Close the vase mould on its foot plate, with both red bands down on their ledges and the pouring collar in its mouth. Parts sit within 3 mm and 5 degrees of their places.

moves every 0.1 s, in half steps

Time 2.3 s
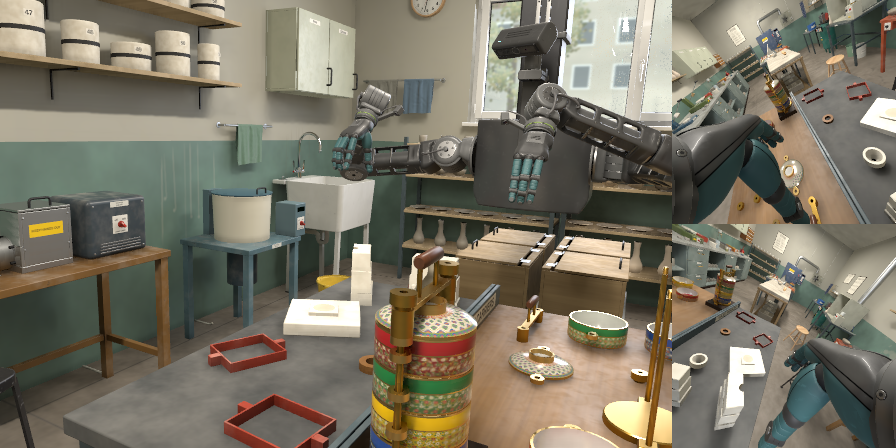C511 R515527609502599485440489421096t515488623i521606624m504606625r487607622e517530712 L596534527492600500540503591096t515512623i521394624m504394625r487393622e695518541

hold
R500494500 L500494500
R500482500e500480500 L500482500e500482500
R500464500e500462500 L500462500e500464500
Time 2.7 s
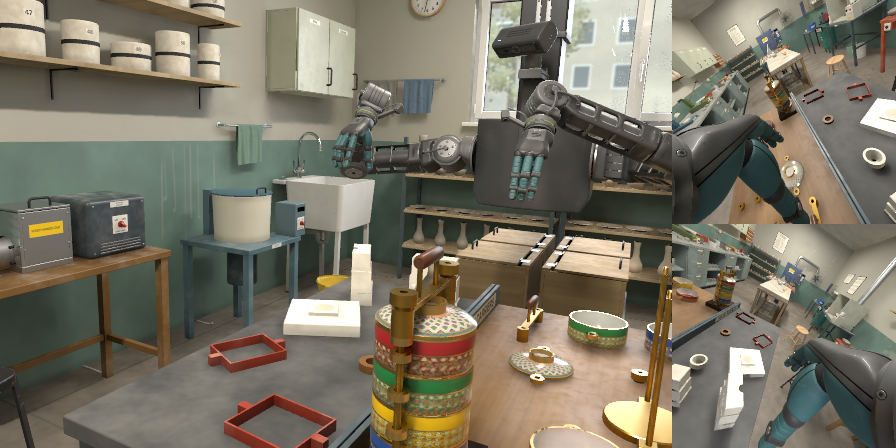C511 R515524609503599485440490421096t515488623i521606624m504606625r487607622e517528712 L597531527492600500540503591096t515512623i521394624m504394625r487393622e695517541

R500448500e500446502 L500448500e498452500
R500446498e500442502 L500446500e498450500
R500448500e500444500 L500450500e498450500
R500454500e500454500 L500454500e500452500
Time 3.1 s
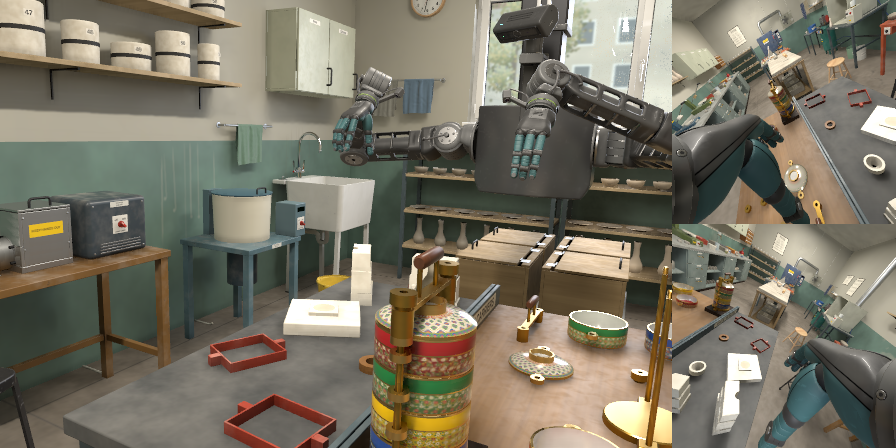C511 R515513609502599485440489421096t515488623i521606624m504606625r487607622e517517712 L596520527492600500540503591096t515512623i521394624m504394625r487393622e695507541

R500464500e500470496 L500464500e502458500
R500480500e502486496 L500480500e502472500
Re502496498
hold
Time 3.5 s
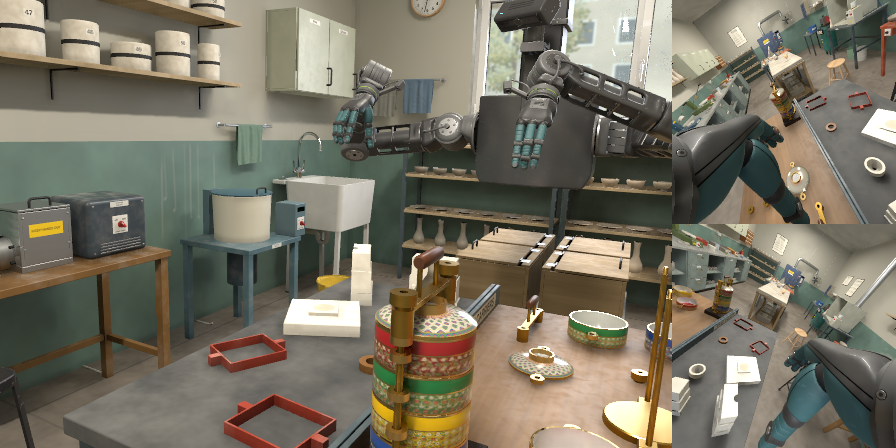C511 R515510609502599485440490421096t515488623i521606624m504606625r487607622e517513712 L597517527492600500540503591096t515512623i521394624m504394625r487393622e696501541

hold
hold
hold
R501516490500490500500t500509501i500491501m500491500r500491500
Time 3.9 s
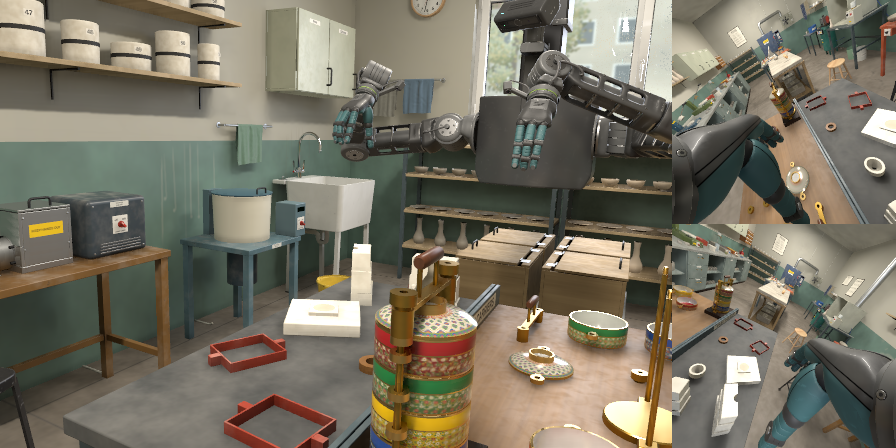C511 R515510609502599485440489421096t515488623i521605624m504606625r487606622e517513712 L596517527492600500540503591096t515512623i521394624m504394625r487393622e696501541

R504534480500480502500t500512501i500488501m500488500r500488500
R504542476500470502500t500513501i500486501m500488500r500488500
R504534480500464502500t500512500i500489500m500488500r500488500
R502530482500460502500t500512500i500489500m500488500r500488500
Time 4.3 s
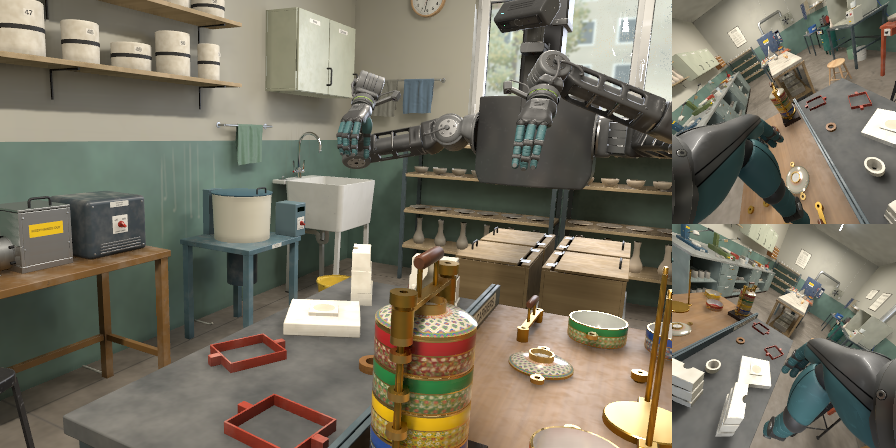C511 R516517604504599486459489410070t515504624i521588626m504590625r488590622e518520710 L597517527492600500540503591096t515512623i521394624m504394625r487393622e696501541

R503530484500460502500t500504500i500499500m500499500r500494500
R503530484498460502500t501518499i500491500m500495500r500495500
R503528484498460502500t500505500i500497500m500498500
R502528482498460502500t501520498i500488499m500492499
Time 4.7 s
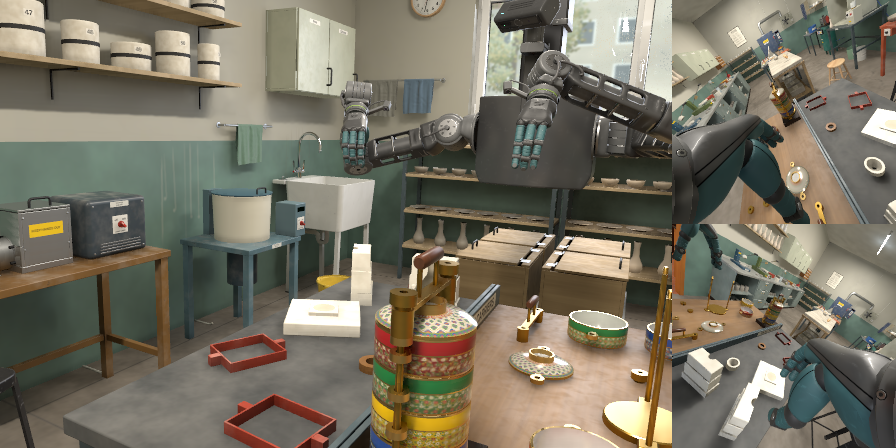C511 R517523601507599487486488402051t515517624i521581626m504585625r488584622e518525708 L597517527492600500540503591096t515512623i521394624m504394625r487393622e696501541

R502528482500460502500t500499500i500499500m500498500
R503528484500460502500t500493500i500502500m500499500
R503528484498460502500
R502530482498460502500i500503500
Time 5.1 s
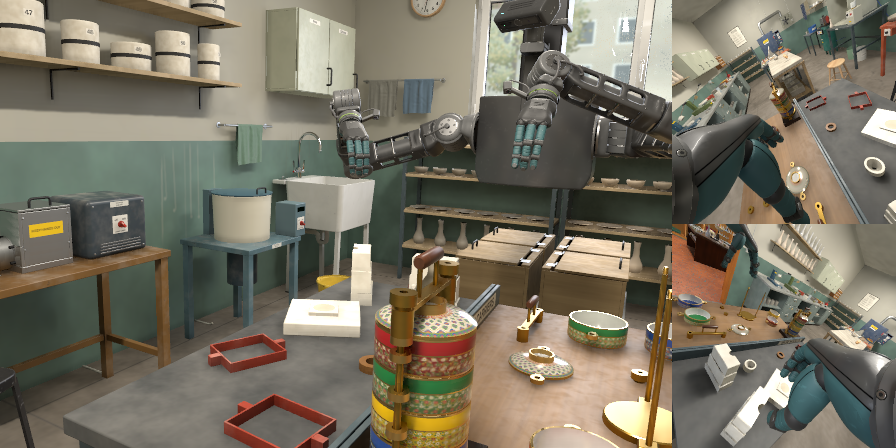C511 R517529597509599488514487402054t515513624i521581626m504582625r488583622e518528705 L596517527492600500540503591096t515512623i521394624m504394625r487393622e696501541

R502530482498460502500
R503528484498460502500
R503528484498460500500
R503528484498460500500
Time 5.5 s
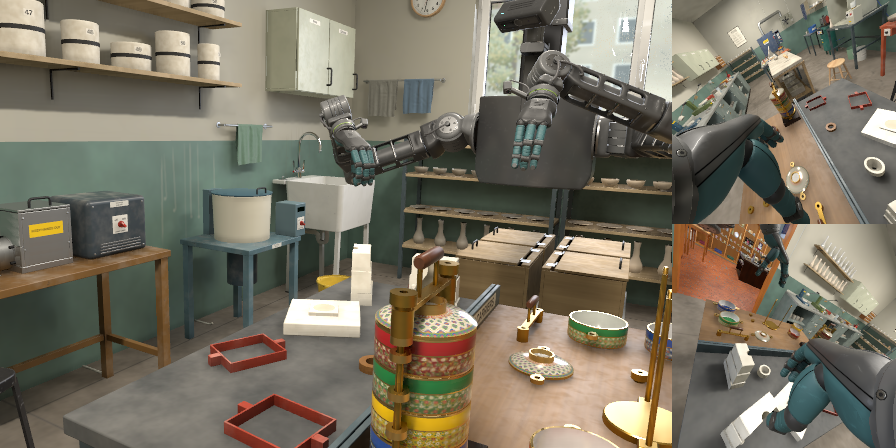C511 R518535594511599489541486410056t515512624i521582626m504582625r488583622e518532697 L596517527492600500540503591096t515512623i521394624m504394625r487393622e696501541

R502528482498460500500
R502530482498460502500
R503530484498460502500
R503528484498460500500
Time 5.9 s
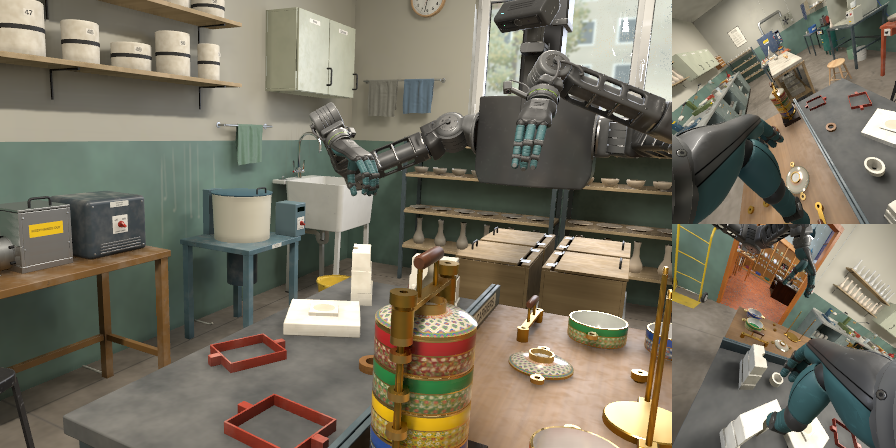C511 R519540591513599491564485425056t515512624i521582626m504582625r488583622e518536688 L596517527492600500540503591096t515512623i521394624m504394625r487393622e695501541

R503528484498460500500
R502530482498460500500
R503530484498460500500
R503530484498460500500
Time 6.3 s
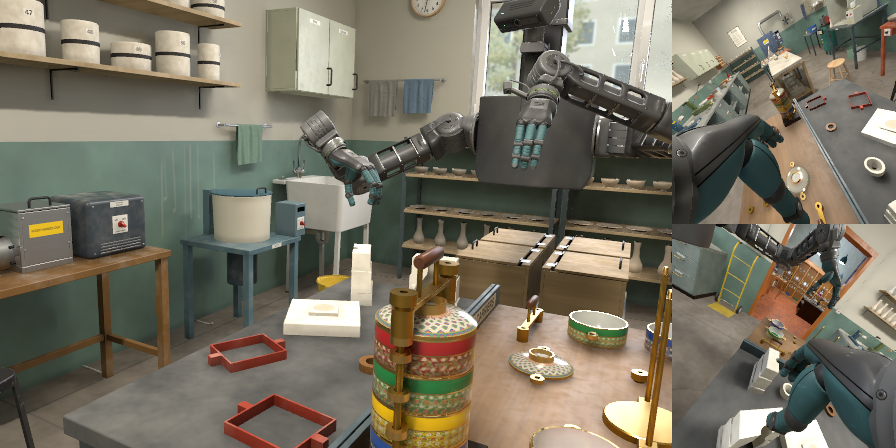C511 R519546587515599493583483446056t515512624i521582626m504582625r488583622e519538677 L596517527492600500540503591096t515512623i521394624m504394625r487393622e695501541

R503528484498460500500
R503528484498460500500e500490456
R503530486498460500500e493476462
R501530486498462500500e491468467
